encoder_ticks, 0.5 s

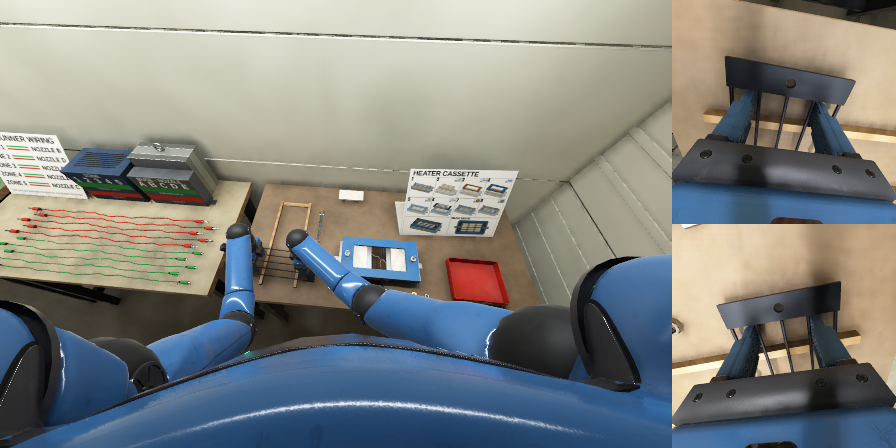R joints -40 23 59 0 -82 -39, 450 94 25, 0 0 -100, -98 20 0, 62. L joints 11 11 76 0 -87 -112, 489 292 24, 0 0 -100, 98 -20 0, 67. Torso joints 845. Base. Camera 96 -6 897, 53 -4 -85, -7 -100 0
1593,2311,2714,2046,1116,1609,62,2170,2168,2918,2050,1058,772,67,845,0,0,2048

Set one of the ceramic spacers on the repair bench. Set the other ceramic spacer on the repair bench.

1593,2309,2710,2047,1124,1609,77,2168,2165,2920,2048,1057,775,77,845,0,0,2048
